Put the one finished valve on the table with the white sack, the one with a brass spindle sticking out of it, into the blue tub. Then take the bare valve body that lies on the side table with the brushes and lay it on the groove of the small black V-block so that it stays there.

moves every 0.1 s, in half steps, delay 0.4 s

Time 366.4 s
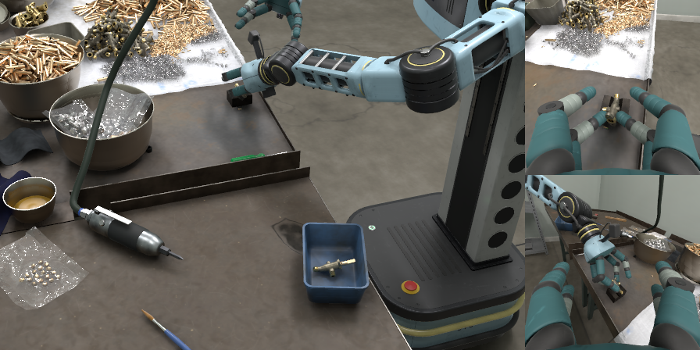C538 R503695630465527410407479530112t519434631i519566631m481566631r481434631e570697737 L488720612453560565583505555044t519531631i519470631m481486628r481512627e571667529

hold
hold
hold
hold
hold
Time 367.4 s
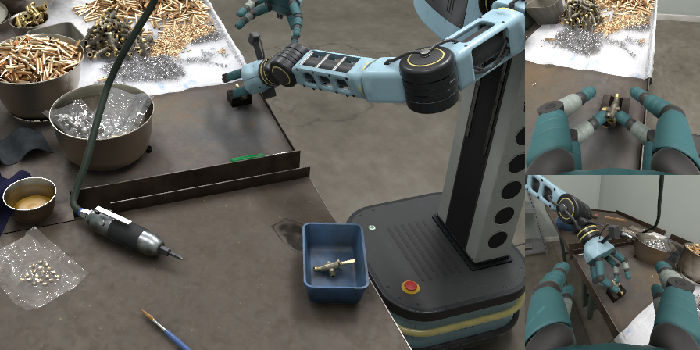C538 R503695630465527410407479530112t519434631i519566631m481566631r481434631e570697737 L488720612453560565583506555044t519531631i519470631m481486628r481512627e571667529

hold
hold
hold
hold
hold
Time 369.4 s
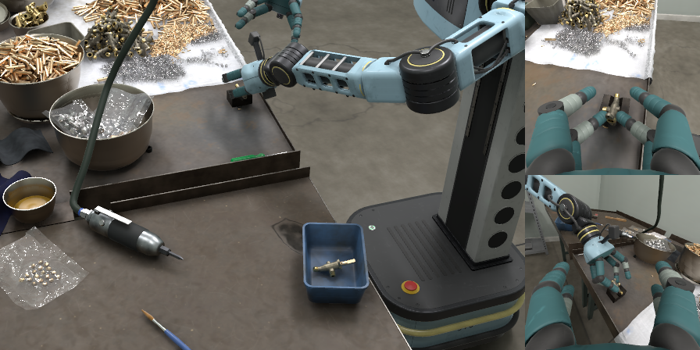C538 R503695630465527410407479530112t519434631i519566631m481566631r481434631e570697737 L488720612453560565583506555044t519531631i519470631m481486628r481512627e571667529

hold
hold
hold
hold
hold
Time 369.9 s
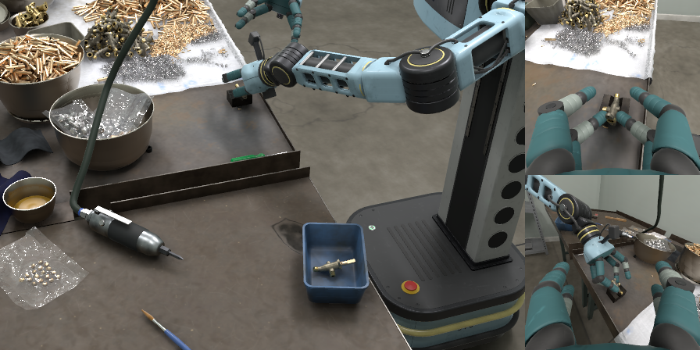C538 R503695630465527410407479530112t519434631i519566631m481566631r481434631e570697737 L488720612453560565583506555044t519531631i519470631m481486628r481512627e571667529

hold
hold
hold
hold
hold
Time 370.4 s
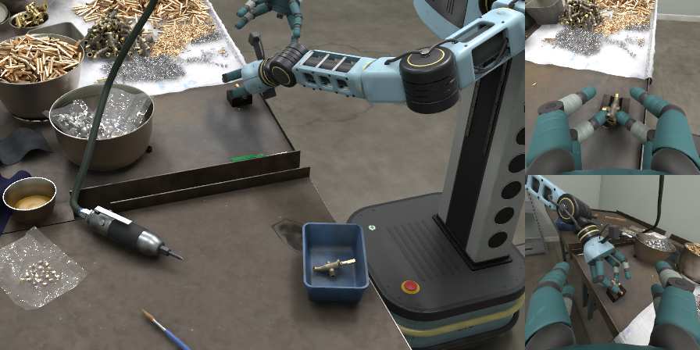C538 R503695630465527410407479530112t519434631i519566631m481566631r481434631e570697737 L488720612453560565583506555044t519531631i519470631m481486628r481512627e571667529

hold
hold
hold
hold
hold
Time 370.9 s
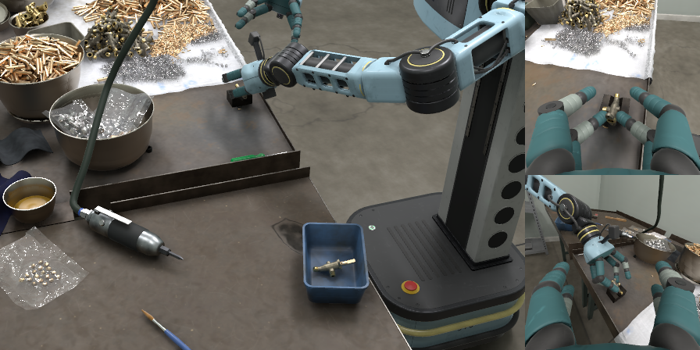C538 R503695630465527410407479530112t519434631i519566631m481566631r481434631e570697737 L488720612453560565583506555044t519531631i519470631m481486628r481512627e571667529

hold
hold
hold
hold
hold
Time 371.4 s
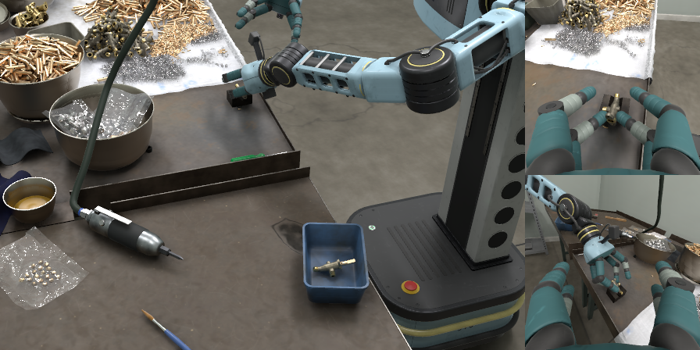C538 R503695630465527410407479530112t519434631i519566631m481566631r481434631e570697737 L488720612453560565583506555044t519531631i519470631m481486628r481512627e571667529

hold
hold
hold
hold
Lm500506498r500494498
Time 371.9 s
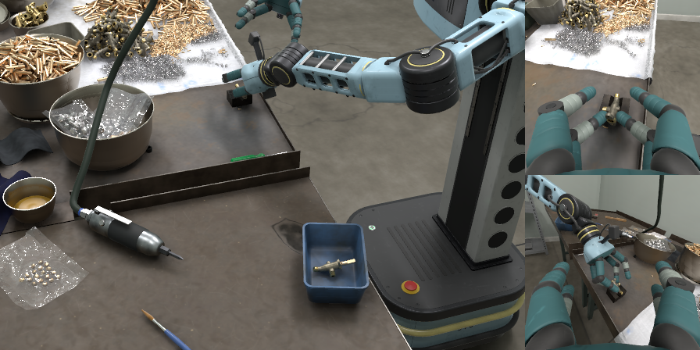C538 R503695630465527410407479530112t519434631i519566631m481566631r481434631e570697737 L488720612453560565583506555044t519531631i519470631m481486628r481512627e571667529

Lm500501500r500499500
Lt500502500i500498500m500498500r500502500
Lt500505500i500495500m500496500r500504500
Lt500504500i500496500m500495500r500504500
Lt500501500i500498500m500495500r500505500
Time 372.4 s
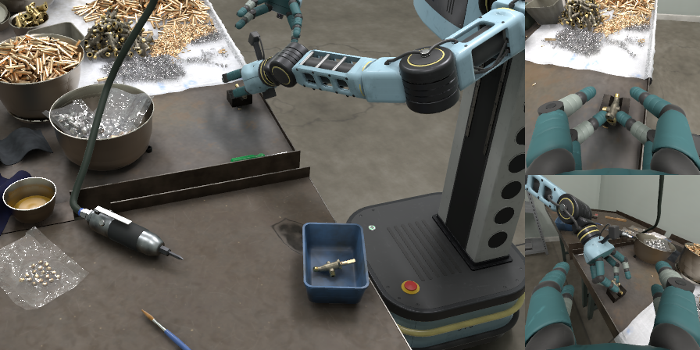C538 R503695630465527410407479530112t519434631i519566631m481566631r481434631e570697737 L488720612453560565583506555044t519531631i519470631m481486628r481512627e571667529

Lm500488502r500512502
Lm500488503r500513503
Lm500489502r500512503
Lr500509502
Lm500496501
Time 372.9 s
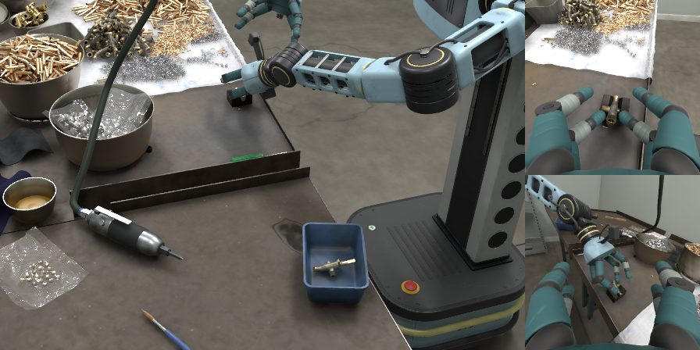C538 R503695630465527410407479530112t519434631i519566631m481566631r481434631e570697737 L488720612453560565583506555051t519534631i519467631m481481628r481517627e571667529

hold
L501496498
L501492498
L501482498
L504470498
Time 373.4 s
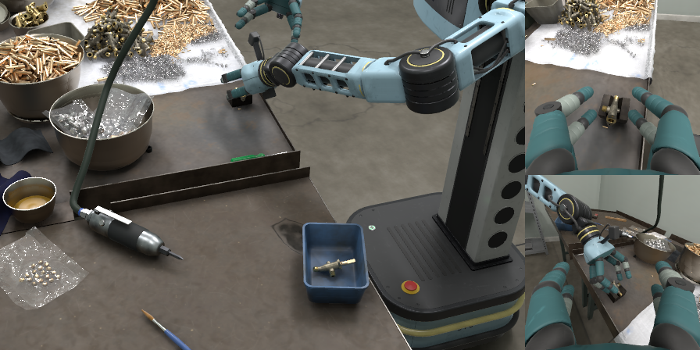C538 R503695630465527410407479530112t519434631i519566631m481566631r481434631e570697737 L488720612453560565583506555051t519534631i519467631m481469630r481532631e571667529

L505454496
L510440492
L516428482
L524420470
L531420460
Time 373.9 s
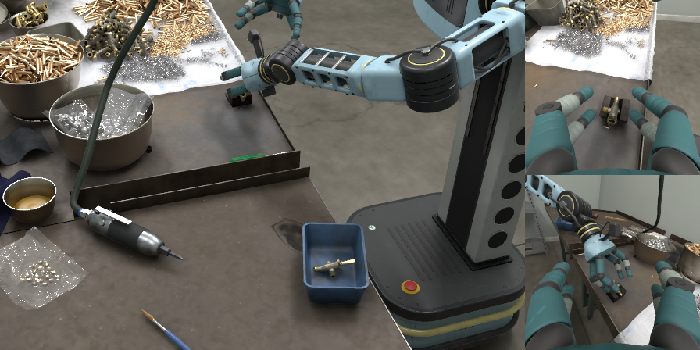C538 R503695630465527410407479530112t519434631i519566631m481566631r481434631e570697737 L488718612453560565583506555051t519534631i519467631m481467631r481532631e571666529

L534430455
L536448456e537472465
L530462462e536480471
L523476472e526488479
L514486483e515498488
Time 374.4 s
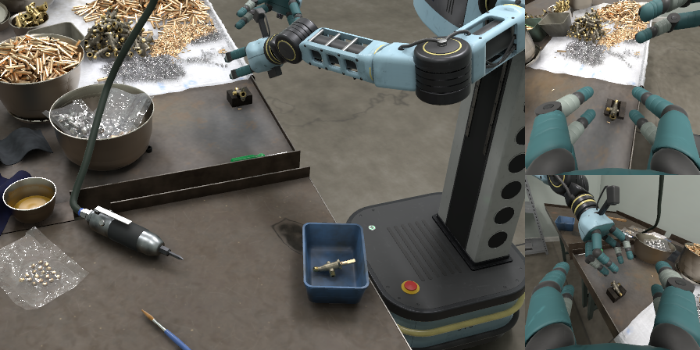C538 R503695630465527410407479530112t519434631i519566631m481566631r481434631e570697737 L491703607453559565583506555051t519533631i519467631m481467631r481533631e576659523

hold
hold
hold
hold
hold
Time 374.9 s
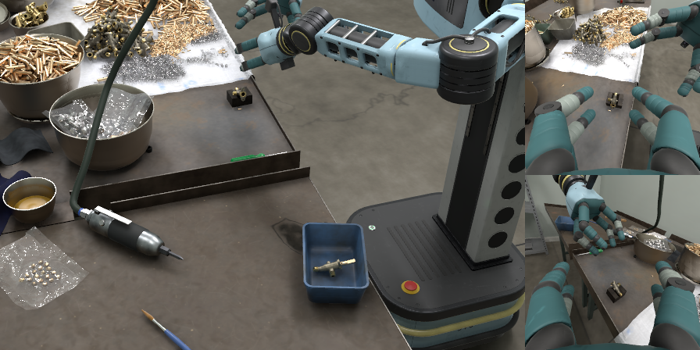C538 R503695630465527410407479530112t519434631i519566631m481566631r481434631e570697737 L497695600453559565583506555051t519533631i519467631m481467631r481533631e583655517

hold
hold
hold
hold
hold
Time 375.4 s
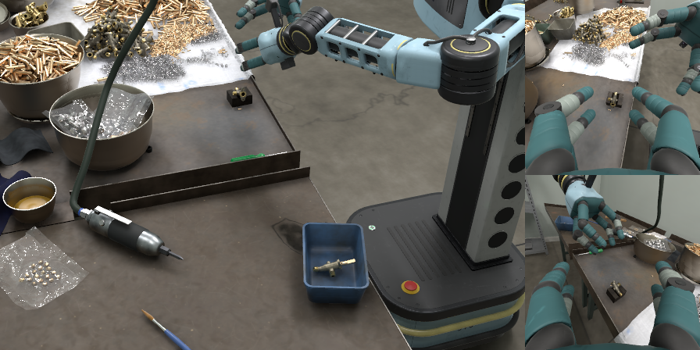C538 R503695630465527410407479530112t519434631i519566631m481566631r481434631e570697737 L497695600453560565583506555051t519533631i519467631m481467631r481533631e583655517

hold
hold
hold
hold
hold
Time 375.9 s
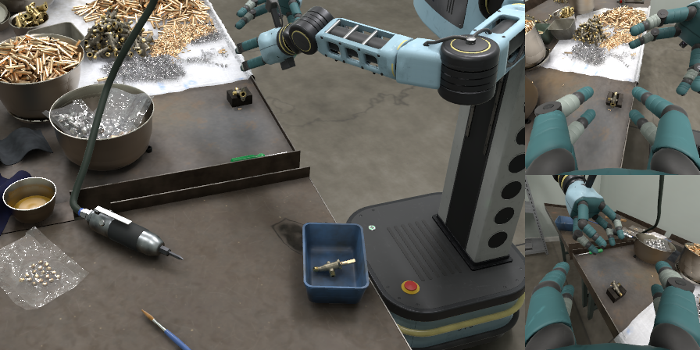C538 R503695630465527410407479530112t519434631i519566631m481566631r481434631e570697737 L497695600453560565583506555051t519533631i519467631m481467631r481533631e583655517

hold
hold
hold
hold
hold
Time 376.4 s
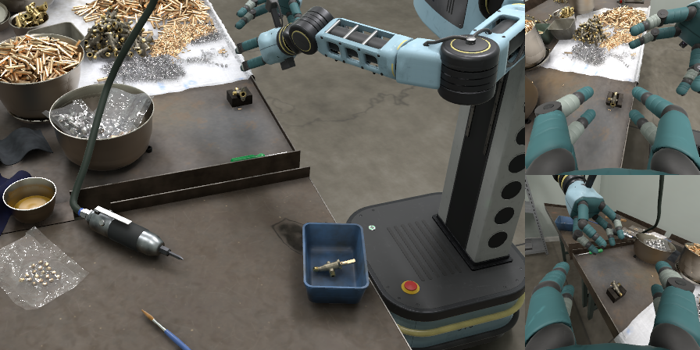C538 R503695630465527410407479530112t519434631i519566631m481566631r481434631e570697737 L497695600453560565583506555051t519533631i519467631m481467631r481533631e583655517

hold
hold
hold
hold
hold
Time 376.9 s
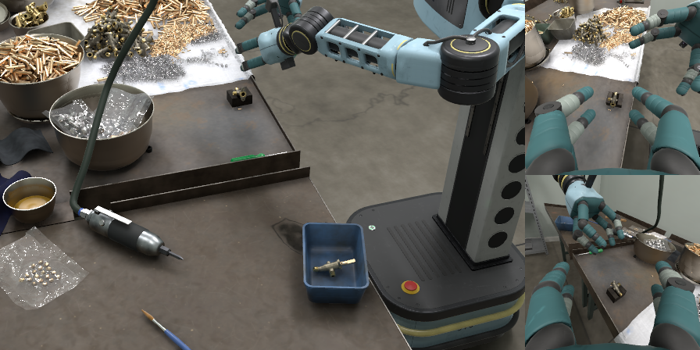C538 R503695630465527410407479530112t519434631i519566631m481566631r481434631e570697737 L497695600453560565583506555051t519533631i519467631m481467631r481533631e583655517

hold
hold
hold
hold
hold
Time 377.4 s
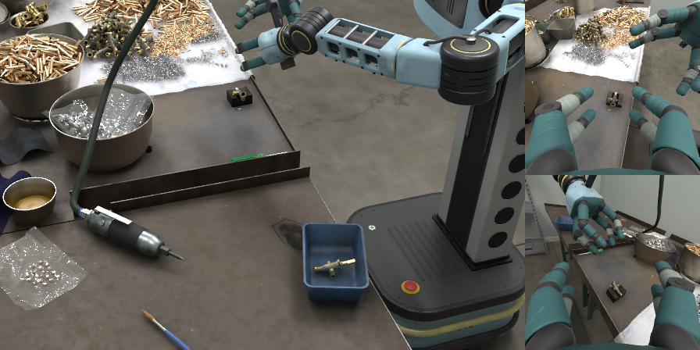C538 R503695630465527410407479530112t519434631i519566631m481566631r481434631e570697737 L497695600453560565583506555051t519533631i519467631m481467631r481533631e583655517

hold
hold
hold
hold
hold
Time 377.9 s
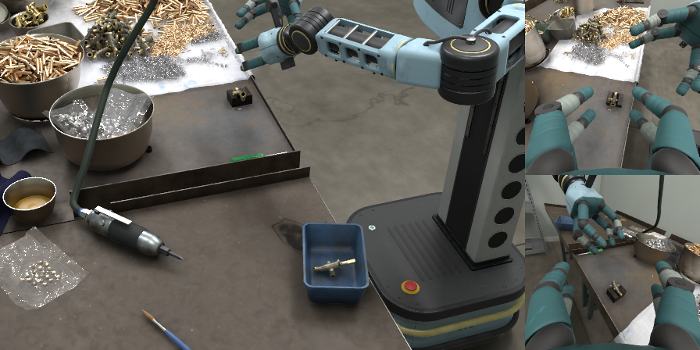C538 R503695630465527410407479530112t519434631i519566631m481566631r481434631e570697737 L497695600453560565583506555051t519533631i519467631m481467631r481533631e583655517

hold
hold
hold
hold
hold
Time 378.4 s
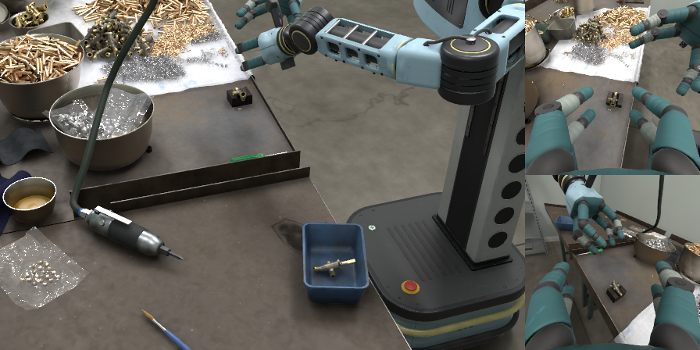C538 R503695630465527410407479530112t519434631i519566631m481566631r481434631e570697737 L497695600453560565583506555051t519533631i519467631m481467631r481533631e583655517

hold
hold
hold
hold
